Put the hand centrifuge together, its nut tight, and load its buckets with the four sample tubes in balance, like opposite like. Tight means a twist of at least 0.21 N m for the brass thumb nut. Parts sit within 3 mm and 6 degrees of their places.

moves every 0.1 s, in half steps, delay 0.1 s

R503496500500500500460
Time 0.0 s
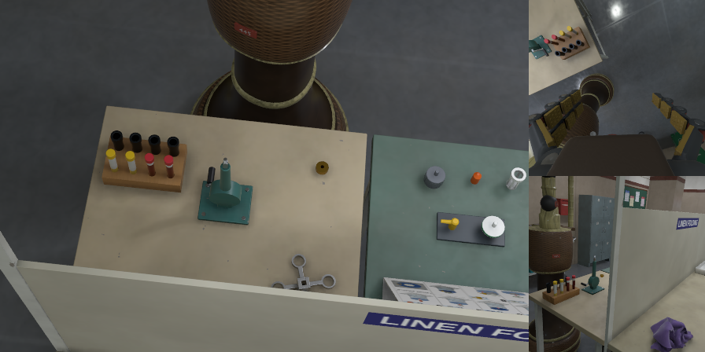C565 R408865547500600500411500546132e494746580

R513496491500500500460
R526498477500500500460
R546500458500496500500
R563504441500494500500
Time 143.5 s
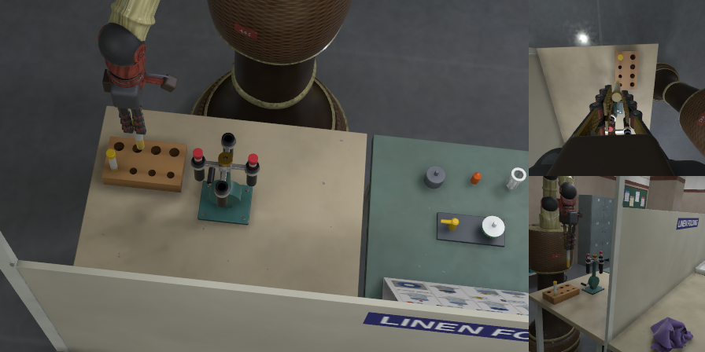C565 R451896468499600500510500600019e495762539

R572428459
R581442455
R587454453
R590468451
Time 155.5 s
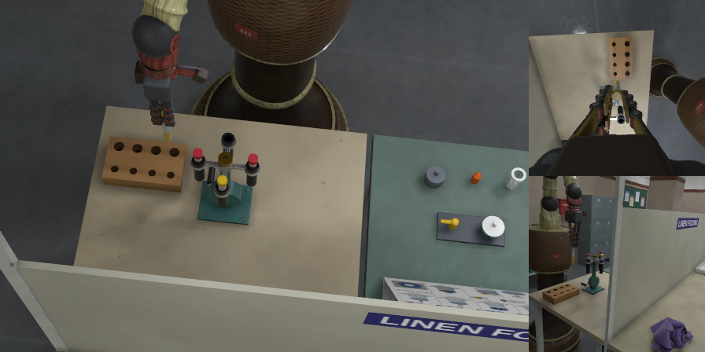C565 R467896473499600500511500599019e501758543

R598452497
R597460498
R589468498
R573482500
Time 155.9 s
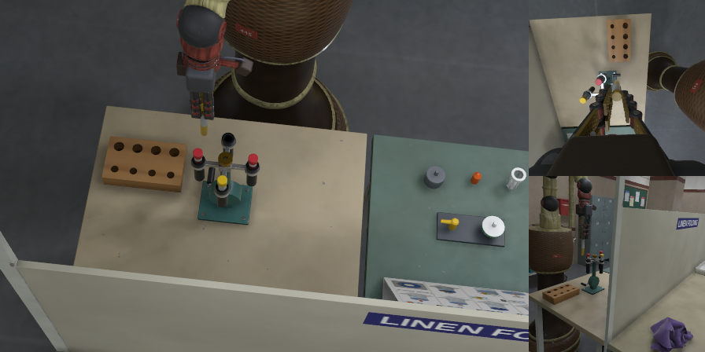C565 R487888472499600500511500599019e512753549

R556494500
R533508501
R514512502
R502510503
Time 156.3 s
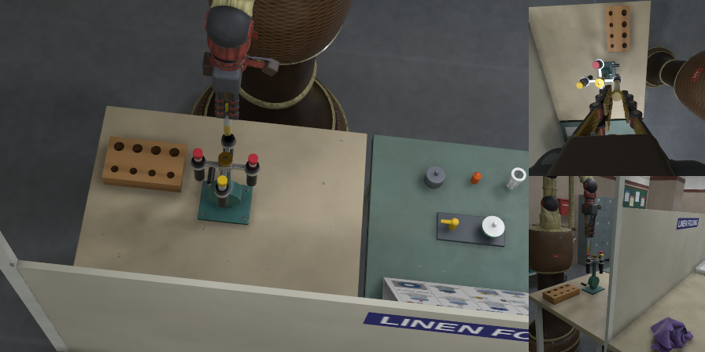C565 R497888471500600500511500599019e516752550

hold
R498498504
hold
hold
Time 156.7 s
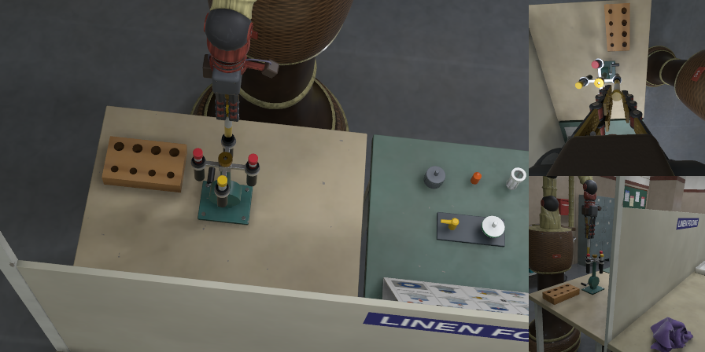C565 R497889471500600500511500599019e516752550

R500498503
hold
hold
R498496504
R496496505
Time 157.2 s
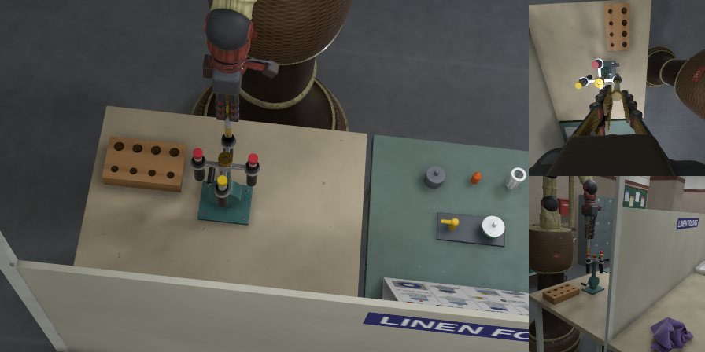C565 R497889471500600500511500599019e516752550

hold
hold
hold
R500504503
R502512503
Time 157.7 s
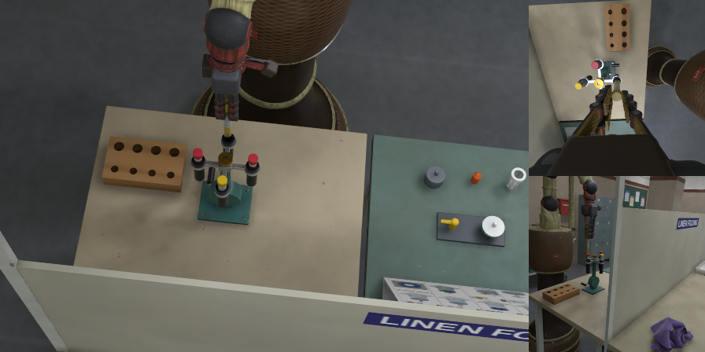C565 R497889471500600500511500599019e516752550

R501516504497500500500
R500516503
R498522504
R500536503500500500500
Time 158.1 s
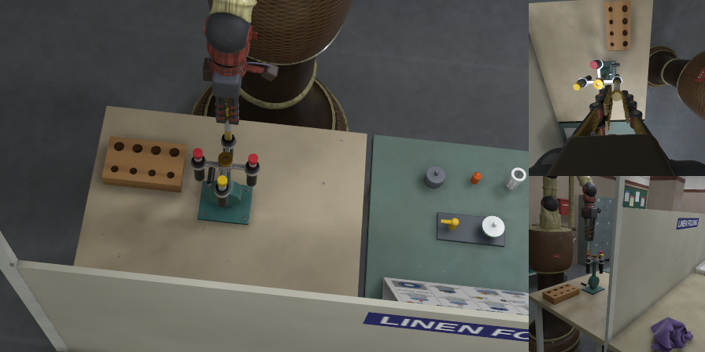C565 R497893471500600499511501599019e516753548

R500552503
R498564501
R498562504
R499552506
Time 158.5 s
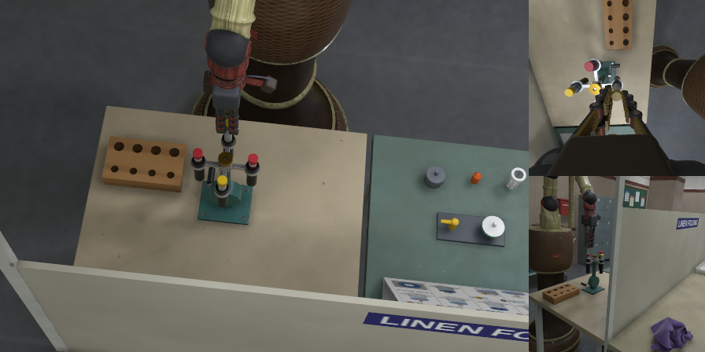C565 R497905471500600500511500599019e514758542

R499534506
R501518504
R500506503
hold
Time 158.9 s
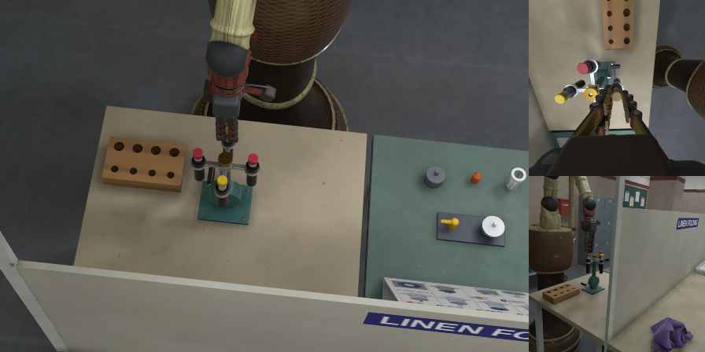C565 R497912471500600499511500599019e513761537

hold
R498498504500500500512
hold
hold
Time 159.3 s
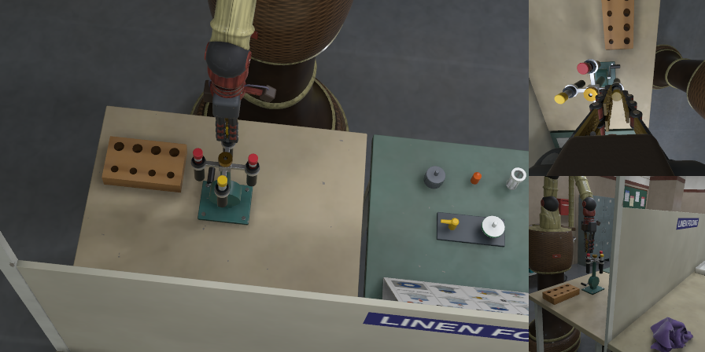C565 R497912471500600500511500599019e513762537

R500498503
hold
hold
R500494503500500500520
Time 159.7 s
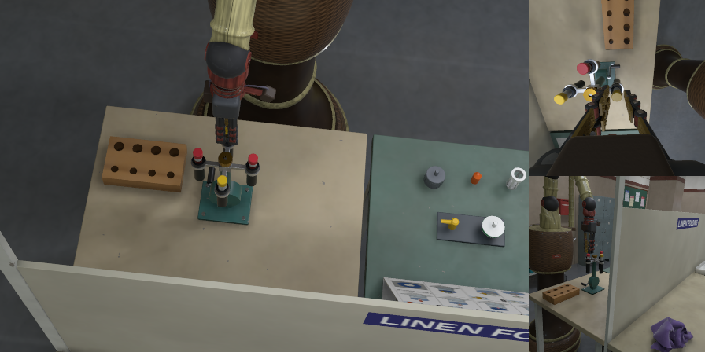C565 R497912471500600500511500599031e513762537

R500480503
R500462503
R500440507
R502424516
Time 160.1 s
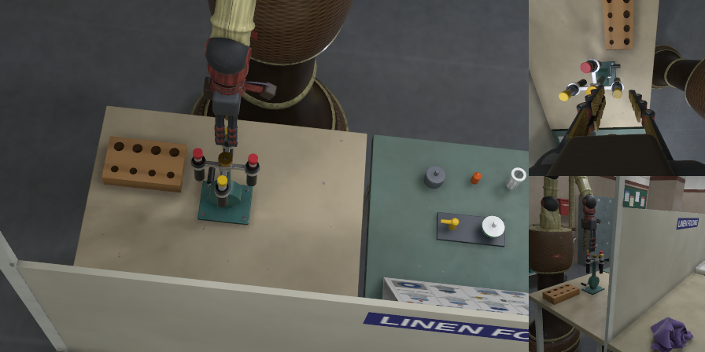C565 R497907471500600500511500599050e514760539

R506414530
R511418546
R514432558
R515448563
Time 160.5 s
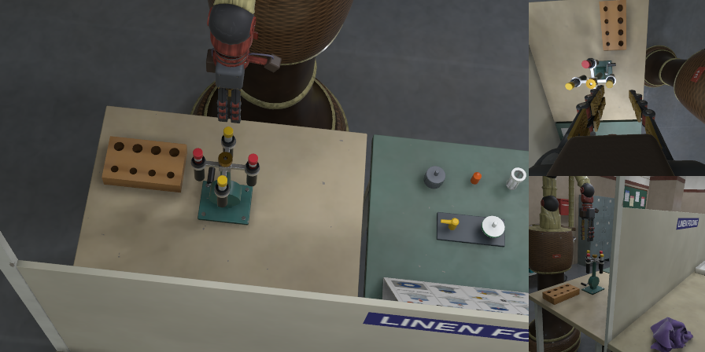C565 R499890480500600499511501599050e518750556

R513466557
R508478543
R504488524
hold
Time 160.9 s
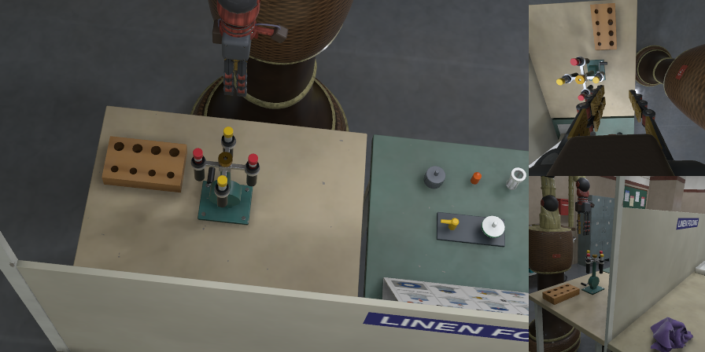C565 R501885488500600499511501599050e520747565

hold
hold
hold
hold
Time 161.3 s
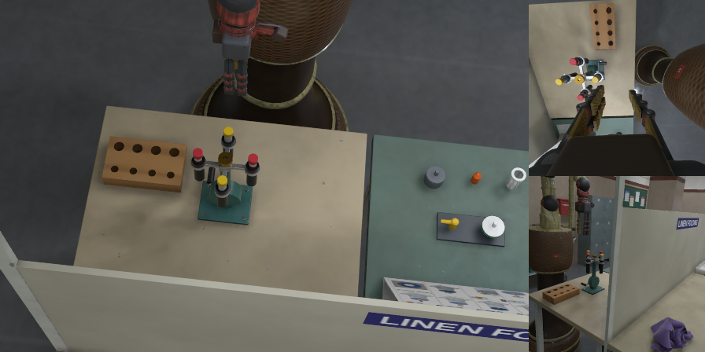C565 R502885488500600500511500599050e520746565

hold
hold
hold
hold
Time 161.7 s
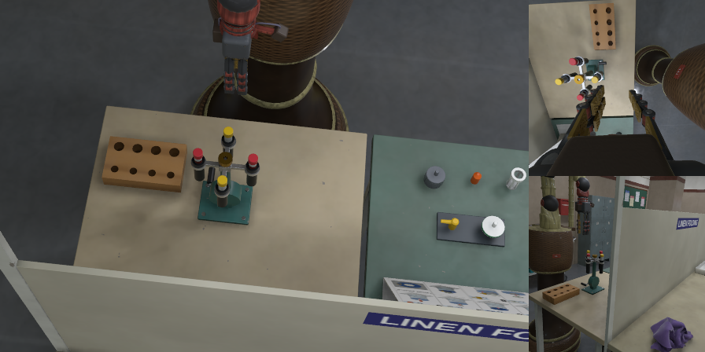C565 R502885488500600500511500599050e520746565

hold
hold
hold
hold
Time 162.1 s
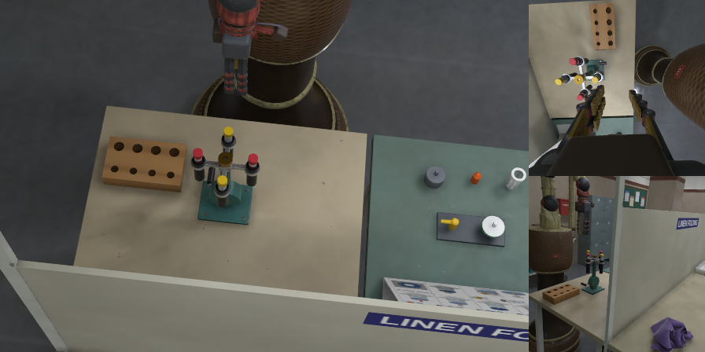C565 R502885488500600500511500599050e520746565

hold
hold
hold
hold
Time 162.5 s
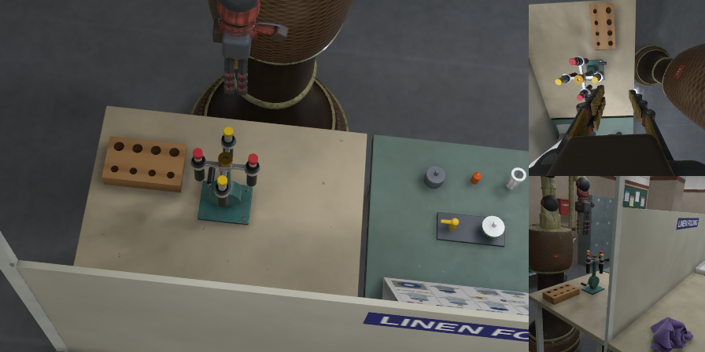C565 R502885488500600500511500599050e520746565

done
